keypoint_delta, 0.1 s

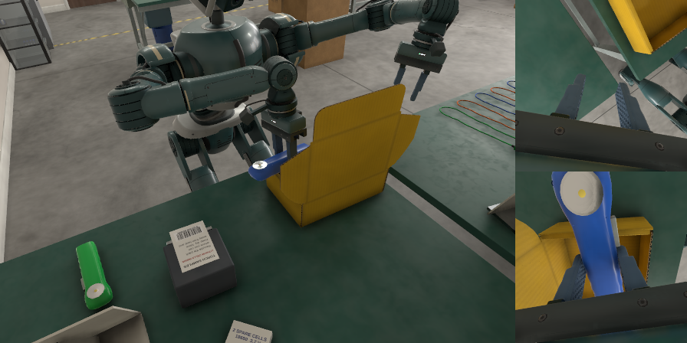R 43 506 656, 6 99 -11, -56 12 82, 39. L 369 439 833, -23 96 -13, -92 -17 34, 40. Base. Camera 1441, -3 64 77, 100 5 0

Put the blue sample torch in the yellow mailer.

R560503520495497500513498486 L500500500500500500500500500 B500500500
